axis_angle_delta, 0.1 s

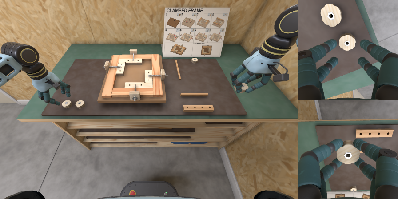R 449 -343 197, 0 0 -100, 0 100 0, 16, tips 19 -16 130, 19 16 130, -19 16 131, -19 -17 131. L 490 413 82, 0 0 -100, -87 50 0, 38, tips 19 27 131, 19 -27 131, -19 -27 131, -19 27 131. Base. Head 0 52. Camera 129 0 528, 61 0 -79, 0 -100 0

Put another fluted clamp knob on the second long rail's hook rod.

right position: 0.0 0.0 0.0; gripper: 0.1; thumb: -0.1 0.7 -0.2; index: 0.1 -1.4 -0.5; middle: 0.1 -1.4 -0.6; ring: 0.1 1.6 -0.7
left position: 0.0 0.0 0.0; rotation: 0.25 -0.39 -0.89 0.1; gripper: 3.8; thumb: 0.0 0.0 0.0; index: 0.0 0.0 0.0; middle: 0.0 0.0 0.0; ring: 0.0 0.0 0.1
head: 0.1 0.0
